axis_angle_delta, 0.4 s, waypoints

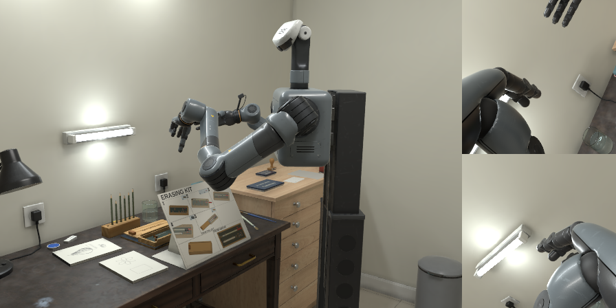R 401 -432 467, 74 65 -16, 64 -76 -13, 96, tips 17 -13 122, 29 106 123, 6 107 125, -18 107 121. L 494 -231 405, 32 -28 -90, -26 89 -37, 96, tips 17 13 122, 29 -106 123, 6 -107 125, -13 -40 67. Base. Camera 276 1566 696, 0 -98 -19, -100 0 0

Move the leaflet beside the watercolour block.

right position: -0.1 0.1 -0.1; rotation: -0.28 0.01 0.96 0.1
left position: -3.0 2.0 -6.0; rotation: 0.57 0.75 0.35 37.3; thumb: 0.0 0.0 0.0; index: 0.0 0.0 0.0; middle: 0.0 0.0 0.0; ring: 0.0 0.0 0.1
base: 0.0 0.0 0.0
